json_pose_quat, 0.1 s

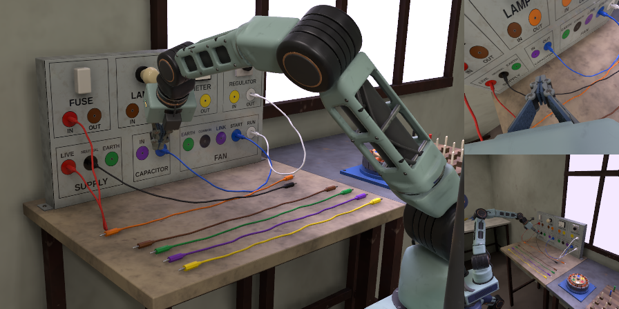R 668 130 161, 67 -24 -71, -36 -93 -2, 0. Base. Camera -421 831 504, 74 -62 -28, -64 -77 2
{"arm": {"position": [0.668, 0.130, 0.161], "rotation": [0.061, 0.907, -0.172, 0.378], "gripper": 0.000}, "base": [0.000, 0.000, 0.000]}

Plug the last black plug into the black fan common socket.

{"arm": {"position": [0.652, 0.086, 0.153], "rotation": [0.095, 0.891, -0.246, 0.369]}}
